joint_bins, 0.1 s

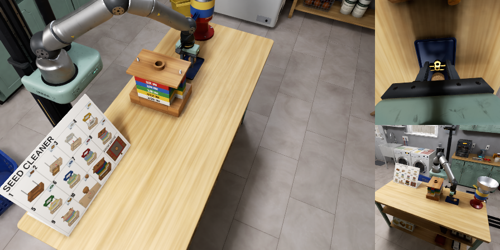R joints -24 54 24 81 -25 50 -36, 517 380 46, 0 -1 -100, -100 -2 0, 41. Torso joints 527. Base. Camera 955 -620 1052, -23 53 -82, 91 41 1

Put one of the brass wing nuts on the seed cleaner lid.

130 117 130 138 131 129 129 72 128 128 128 128
